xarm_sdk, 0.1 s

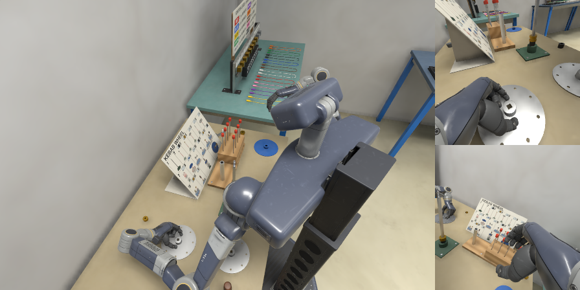R 332 -291 1082, 0 42 -91, 79 55 26, 50, tips 15 14 124, 21 80 125, 4 79 126, -12 80 122, -28 82 109. L 310 368 740, -43 -25 -87, -49 87 -1, 26, tips 15 -18 124, 15 -75 126, 6 -43 75, -10 -41 66, -22 -39 59. Base. Camera -149 499 1753, 54 -46 -71, -67 -74 -4
right.set_servo_cartesian([332.1, -290.7, 1082.4, 164.2, -19.2, 130.2])
right.set_gripper_position(445)
right.move_thumb(14.9, 14.2, 124.5)
right.move_index(21.0, 79.5, 125.2)
right.move_middle(4.0, 79.4, 125.6)
right.move_ring(-12.5, 79.9, 121.7)
right.move_little(-27.6, 81.7, 109.3)
left.set_servo_cartesian([310.3, 368.1, 740.4, -179.7, -30.0, -150.7])
left.set_gripper_position(227)
left.move_thumb(15.1, -18.5, 124.4)
left.move_index(15.2, -74.7, 125.7)
left.move_middle(6.2, -43.4, 74.6)
left.move_ring(-9.9, -40.5, 66.4)
left.move_little(-21.6, -39.0, 59.1)
base.move(0.0, 0.0, 0.0)

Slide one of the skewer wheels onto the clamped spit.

right.set_servo_cartesian([332.1, -290.6, 1082.5, 164.2, -19.3, 130.2])
right.set_gripper_position(441)
right.move_thumb(15.1, 14.2, 124.1)
right.move_index(21.0, 78.8, 125.9)
right.move_middle(4.0, 79.3, 125.6)
right.move_ring(-12.5, 79.5, 121.7)
left.set_servo_cartesian([310.1, 368.2, 740.0, -179.7, -30.0, -150.7])
left.set_gripper_position(161)
left.move_thumb(15.0, -22.6, 124.4)
left.move_index(15.2, -69.6, 125.6)
left.move_middle(6.2, -42.8, 74.2)
left.move_ring(-9.9, -40.6, 66.6)
left.move_little(-21.3, -38.2, 59.1)
base.move(-0.1, 0.0, 0.0)
